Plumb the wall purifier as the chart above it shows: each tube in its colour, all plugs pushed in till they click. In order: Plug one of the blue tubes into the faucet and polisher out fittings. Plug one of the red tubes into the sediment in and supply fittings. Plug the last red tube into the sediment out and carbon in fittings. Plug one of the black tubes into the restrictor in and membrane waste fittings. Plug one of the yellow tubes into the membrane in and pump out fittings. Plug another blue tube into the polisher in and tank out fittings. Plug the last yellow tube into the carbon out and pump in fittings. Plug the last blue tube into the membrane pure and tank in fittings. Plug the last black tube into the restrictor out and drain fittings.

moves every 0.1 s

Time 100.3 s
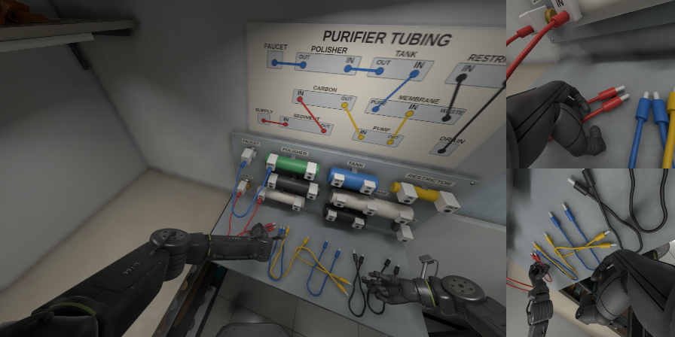C543 R586649286405492531492600499015t514520591i514558591m506537562r492534555l482532550e619586210 L515687337532594516545500411014t514480590i514442591m505463563r492466556l482468550e449608289 E500544

L507500511
L506500509e513496503
L506500505500500500500i499499500
L504500500
L504500497
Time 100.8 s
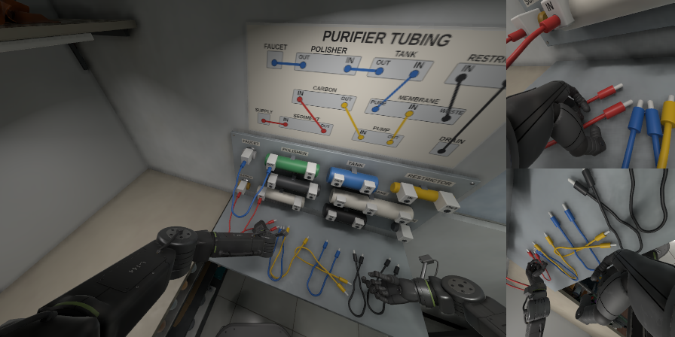C543 R586649286405492531492600499015t514520591i514558591m506537562r492534555l482532550e619586210 L517687340531594516545500411015t514480590i514441591m505463563r492466556l482468550e453607289 E500544

hold
L501500497
hold
hold
hold
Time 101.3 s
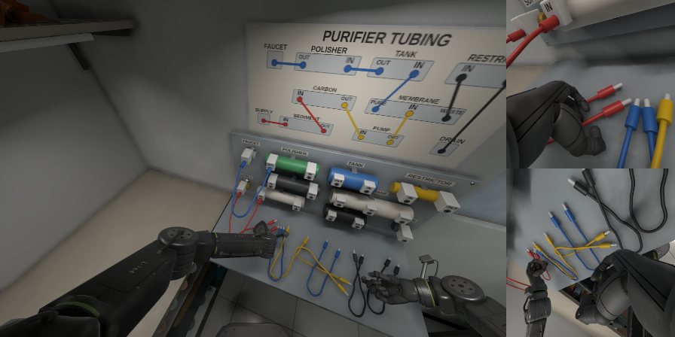C543 R586649286405492531492600499015t514520591i514558591m506537562r492534555l482532550e619586210 L518687339531594516545500411015t514480590i514440591m505463563r492466556l482468550e454607289 E500544

Li500502500
L500500498
L501499495
L504499495i500502500
L506499497
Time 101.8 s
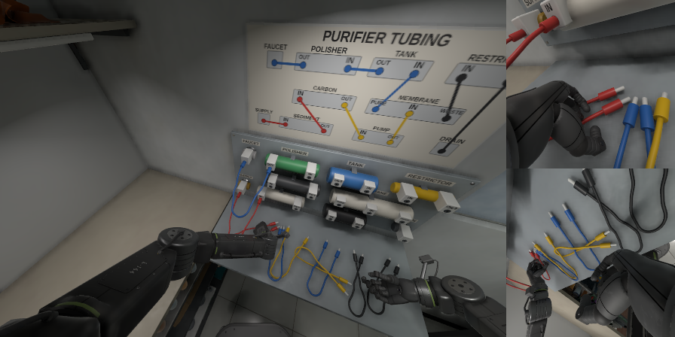C543 R586649286405492531492600499015t514520591i514558591m506537562r492534555l482532550e619586210 L519687338531594516545500411015t514480590i514441592m505463563r492466556l482468550e454607289 E500544

L508499500i500502500
L509499503
L508500503e510503495
Le506505494
L501501500
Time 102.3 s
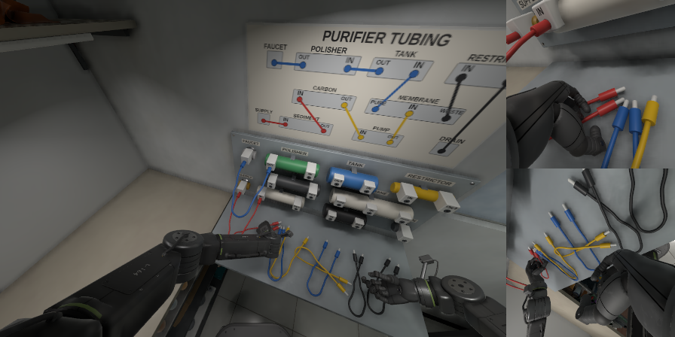C543 R586649286405492531492600499015t514520591i514558591m506537562r492534555l482532550e619586210 L521687339531594516545500411014t514480590i514443592m505463563r492466556l482468550e457608288 E500544

hold
hold
Li500499500
hold
hold
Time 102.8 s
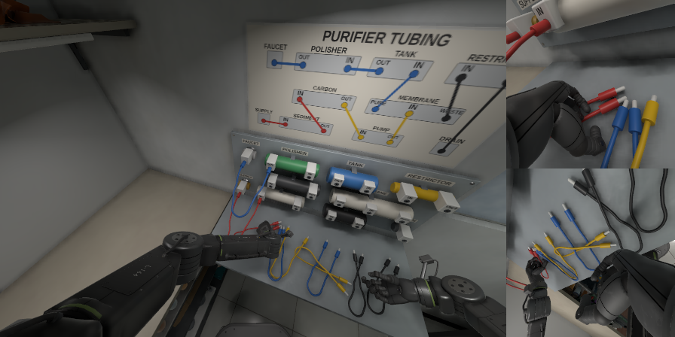C543 R586649286405492531492600499015t514520591i514558591m506537562r492534555l482532550e619586210 L522687339531594516545500411014t514480590i514442591m505463563r492466556l482468550e457609287 E500544

hold
hold
L496500503
L492500506
L488500508
L488499508i499499501
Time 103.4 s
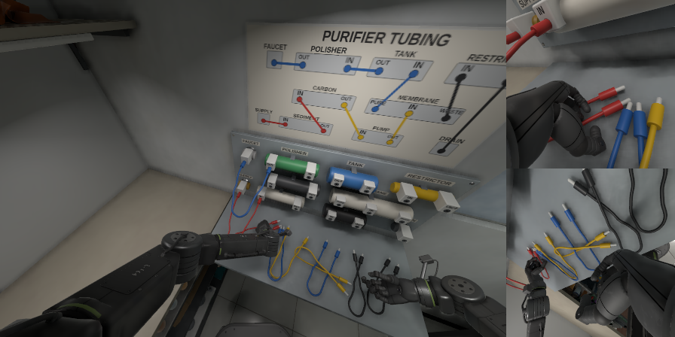C543 R586649286405492531491600499015t514520591i514558591m506537562r492534555l482532550e619586210 L520687341531594516545500411014t514480590i514443591m505463563r492466556l482468550e456609288 E500544

L490497506
L495493503i499498501
L498490499
L501487497
L504487494i500500499
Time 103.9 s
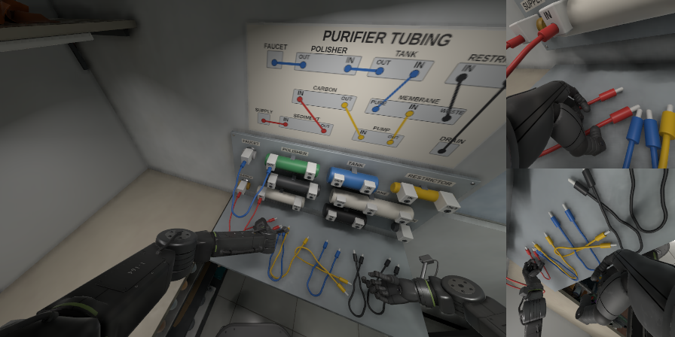C543 R586649286405492531492600499015t514520591i514558591m506537562r492534555l482532550e619586210 L518685342531594516545500411015t514480590i514441592m505463563r492466556l482468550e453608289 E500544

L507488492i500501499
hold
L503496496
hold
hold
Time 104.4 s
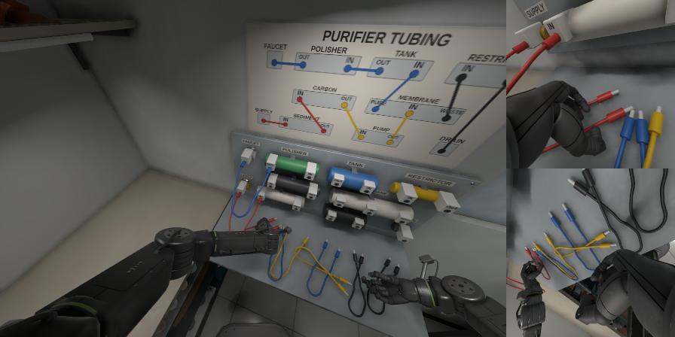C543 R586649286405492531492600499015t514520591i514558591m506537562r492534555l482532550e619586210 L520682340531594516545500411015t514480590i514442591m505463563r492466556l482468550e453607289 E500544

hold
L506504501500503500500
L511509504500506500500
L512513504
L508514503
L503510501
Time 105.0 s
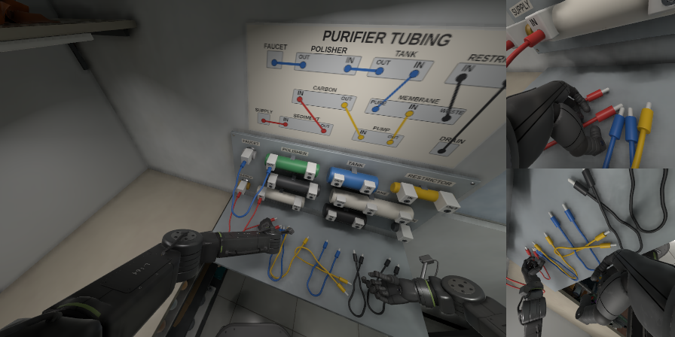C543 R586649286405492531492600499015t514520591i514558591m506537562r492534555l482532550e619586210 L523686342532594514540500408015t514480590i514442591m505463563r492466556l482468550e458608288 E500544

hold
hold
L499500499
L499500499500501500500
hold
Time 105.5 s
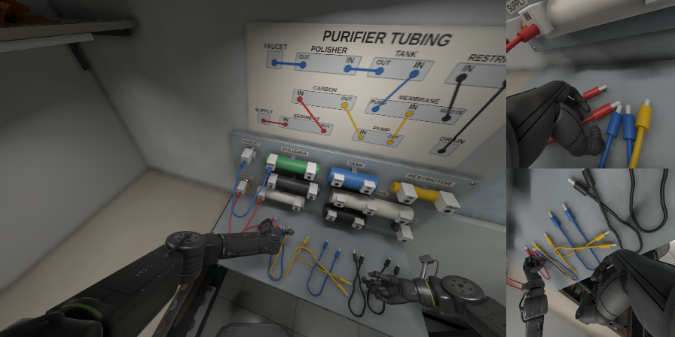C543 R586649286405492531492600499015t514520591i514558591m506537562r492534555l482532550e619586210 L524687342532594514540500408015t514480590i514442591m505463563r492466556l482468550e459608287 E500544

hold
hold
Lt500495500i500505500
L498499499e498504496
Li500505500
Li500505500
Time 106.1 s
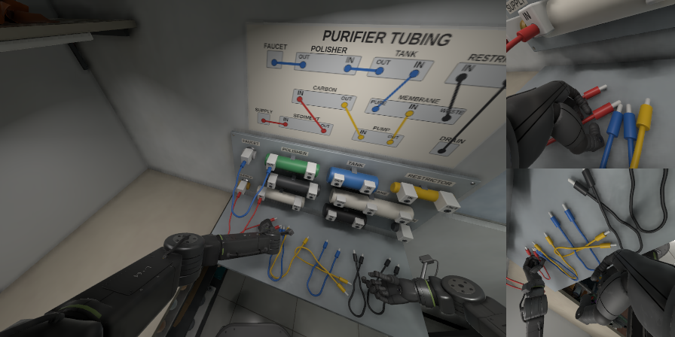C543 R586649286405492531492600499015t514520591i514558591m506537562r492534555l482532550e619586210 L523687342532594513539500408008t514475590i515446592m505463563r492466556l482468550e458609286 E500544

Lt500499500i500505500
Lt500498500i501505500
Lt500497500i500505500
Lt500497500i500505500
Lt500497500i501505500
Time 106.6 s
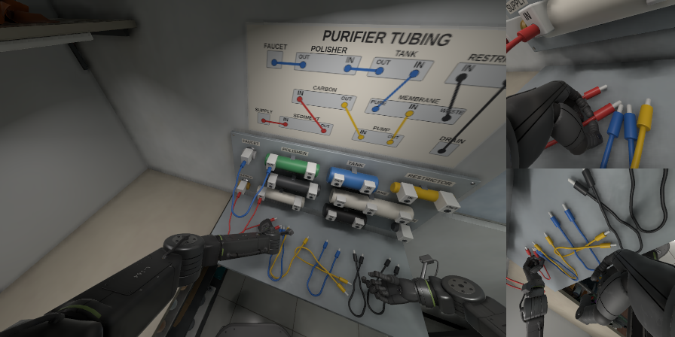C543 R586649286405492531492600499015t514520591i514558591m506537562r492534555l482532550e619586210 L523687342532594513539500408001t514472590i515454592m505463563r492466556l482468550e458609286 E500544

L499497499t500496500i501505499
L500486498500499499500t500496500i501505499
R497500499499501501500 L503472497499498498500t500495500i501506498
R488503500494505505500 L509457493494496494500t500499499i500502498
R476507501488509510500 L514447489488493490500t502486492i503513490m500500498r500500499l501500499e484487513
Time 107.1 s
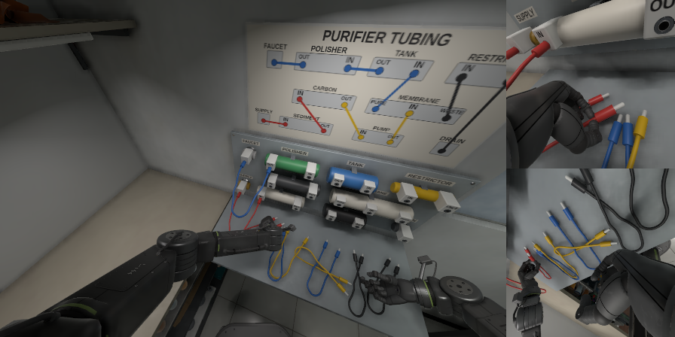C543 R585649286406490534489599496015t514520591i514558591m506537562r492534555l482532550e619586210 L525678340535593511542495409000t515471591i516455593m505463563r492466556l482468550e455608288 E500544

R464510502482514515500 L517441484483490486500t503476483i505522480m500500497r500500497l501500498e486487513
R456512502479517518500 L518438483481488484500t506470475i508526472e489487512
R452513502477518519500 L517436482479487482500m500500497l501500498e490484514
R451513502476519520500 L515435483478487481500r500500498l501500498e489475520
R451513503475519520500 L512435483476487480500t506473477m500500497r500500498e486467525
